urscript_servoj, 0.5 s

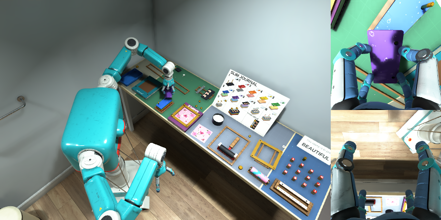R joints 90 84 -56 123 115 -101 -27, 352 -300 248, 1 -1 -100, 0 100 -1, 126, tips 0 -73 123, 72 0 123, 0 72 123, -72 0 123. L joints 100 86 -106 106 -76 70 -106, 439 413 92, 0 1 -100, -76 -64 -1, 70, tips 0 39 123, 44 0 123, 0 -44 123, -41 0 123. Torso joints 368. Base. Camera 379 -676 1194, 2 63 -77, 100 -4 -1
servoj([1.5714, 1.4719, -0.9750, 2.1500, 2.0120, -1.7696, -0.4640]) # right
rq_move(0) # right
set_thumb([0.000, -0.073, 0.123]) # right
set_index([0.072, 0.000, 0.123]) # right
set_middle([0.000, 0.072, 0.123]) # right
set_ring([-0.072, 0.000, 0.123]) # right
servoj([1.7476, 1.5054, -1.8539, 1.8463, -1.3280, 1.2245, -1.8528]) # left
rq_move(114) # left
set_thumb([0.000, 0.039, 0.123]) # left
set_index([0.044, 0.000, 0.123]) # left
set_middle([0.000, -0.044, 0.123]) # left
set_ring([-0.041, 0.000, 0.123]) # left
set_torso([0.368])
set_base([0.000, 0.000, 0.0000])

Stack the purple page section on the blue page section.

servoj([1.5731, 1.4721, -0.9744, 2.1490, 2.0138, -1.7710, -0.4641]) # right
servoj([1.7501, 1.3844, -1.7901, 1.9688, -1.3626, 1.2222, -2.2823]) # left
rq_move(145) # left
set_thumb([0.000, 0.013, 0.114]) # left
set_index([0.005, 0.000, 0.109]) # left
set_middle([0.000, -0.005, 0.109]) # left
set_ring([-0.003, 0.000, 0.108]) # left
set_torso([0.367])
